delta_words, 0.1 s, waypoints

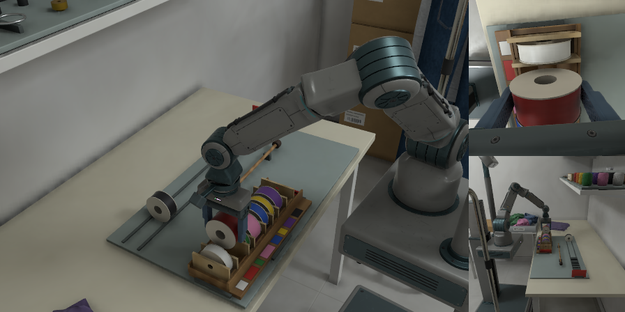R -36 769 816, -1 100 0, -85 -1 52, 79. Base. Camera 897, -1 57 82, 100 2 0

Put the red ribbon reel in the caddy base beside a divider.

R down 25 close 9 B500500500
